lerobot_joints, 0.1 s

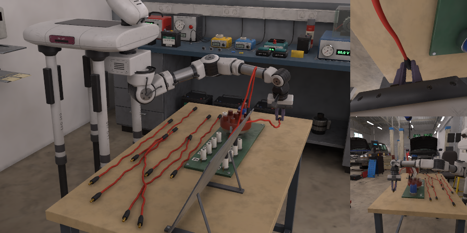R joints -49 106 98 70 90 94 64, 846 224 886, 1 32 -95, -99 -11 -4, 15. Torso joints 522. Base. Camera 1122 -1614 1566, -38 86 -35, 91 41 0
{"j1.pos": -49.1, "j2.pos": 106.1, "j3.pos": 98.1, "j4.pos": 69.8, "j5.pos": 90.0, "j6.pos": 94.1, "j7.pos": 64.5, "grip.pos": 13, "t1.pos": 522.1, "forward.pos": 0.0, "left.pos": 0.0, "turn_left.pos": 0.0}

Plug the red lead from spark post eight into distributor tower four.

{"j1.pos": -51.4, "j2.pos": 106.2, "j3.pos": 94.5, "j4.pos": 70.3, "j5.pos": 84.7, "j6.pos": 96.0, "j7.pos": 57.5, "grip.pos": 0, "t1.pos": 522.1, "forward.pos": -0.1, "left.pos": -0.2, "turn_left.pos": 0.0}
